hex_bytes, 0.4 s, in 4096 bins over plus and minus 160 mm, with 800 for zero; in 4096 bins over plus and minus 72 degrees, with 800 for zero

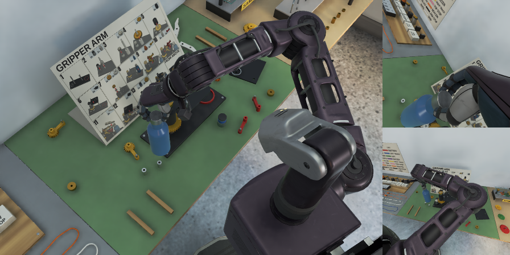R -89 751 500, 0 100 0, -98 -1 21, 24, tips 13 20 104, 21 57 106, 5 57 105, -9 35 47, -18 34 43. Base. Camera 1022, 0 85 53, 100 0 0

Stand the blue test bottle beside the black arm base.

55C3FC8027FA803832E0E800800800800800800800800800800800800800800800800800800
